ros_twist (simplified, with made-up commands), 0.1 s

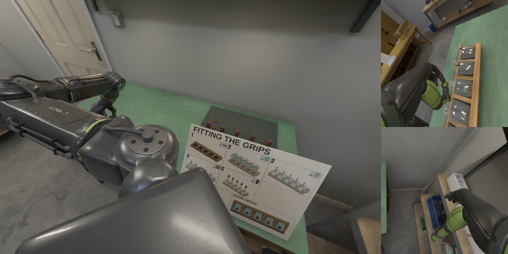R 504 -189 505, 0 0 -100, 100 0 0, 96, tips 15 -12 123, 21 106 124, 4 106 125, -13 107 122, -28 104 102. L -112 694 147, 1 0 -100, 99 -15 2, 6, tips 18 -32 106, 18 -61 109, 6 -45 63, -10 -42 56, -22 -42 51. Base. Head 66 46. Camera 52 75 616, 28 63 -72, 91 -41 0

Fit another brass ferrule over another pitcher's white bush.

right_twist: {linear: {x: 0.000, y: 0.000, z: 0.000}, angular: {x: 0.00, y: 0.00, z: 0.00}}
right_gripper: {position: 0.096}
right_thumb: {thumb_x: 0.000, thumb_y: 0.000, thumb_z: 0.000}
right_index: {index_x: 0.000, index_y: 0.000, index_z: 0.000}
right_middle: {middle_x: 0.000, middle_y: 0.000, middle_z: 0.000}
right_ring: {ring_x: 0.000, ring_y: 0.000, ring_z: 0.000}
right_little: {little_x: 0.000, little_y: 0.000, little_z: 0.000}
left_twist: {linear: {x: -0.034, y: 0.007, z: -0.035}, angular: {x: 0.01, y: -0.01, z: 0.06}}
left_gripper: {position: 0.000}
left_thumb: {thumb_x: 0.000, thumb_y: 0.000, thumb_z: 0.000}
left_index: {index_x: 0.000, index_y: 0.000, index_z: 0.000}
left_middle: {middle_x: 0.000, middle_y: 0.000, middle_z: 0.000}
left_ring: {ring_x: 0.000, ring_y: 0.000, ring_z: 0.000}
left_little: {little_x: 0.000, little_y: 0.000, little_z: 0.000}
cmd_vel: {linear: {x: 0.000, y: 0.000}, angular: {z: 0.00}}
head: {pan: 0.00, tilt: 0.00}
